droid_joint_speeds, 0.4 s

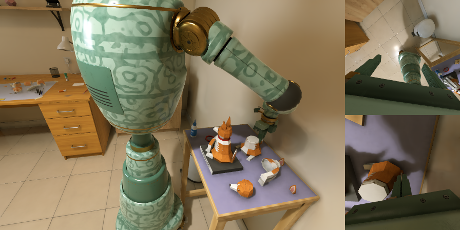R joints 25 59 -49 74 87 -74 -33, 375 -489 58, 0 0 -100, 88 -47 0, 2. L joints 65 41 -50 102 135 -151 113, 454 242 365, 0 0 -100, 0 -100 0, 110. Torso joints 483. Base. Camera -434 -483 606, 70 48 -53, 58 -81 3

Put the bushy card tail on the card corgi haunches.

[0.00, 0.00, 0.00, 0.00, 0.00, 0.00, 0.00, 0.88, 0.00, 0.00, 0.00, 0.00, 0.00, 0.00, 0.00, 0.00, 0.000, 0.000, 0.000, 0.000]
